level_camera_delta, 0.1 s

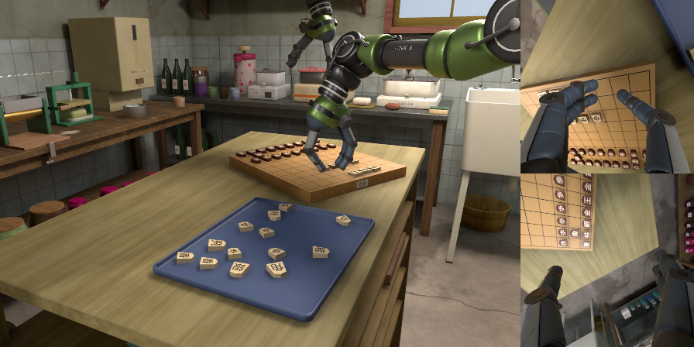R 147 100 1285, -21 96 16, -69 -26 67, 126, tips 0 -75 146, 12 74 147, -12 74 147. L 155 275 903, 12 99 9, -96 14 -25, 27, tips 0 23 145, 12 -21 147, -12 -21 147. Base. Camera 349, 0 31 95, 100 1 0

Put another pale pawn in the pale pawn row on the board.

R500500500500500500500 L502502425495498506499t500500500i500500500m500500500 B500500500
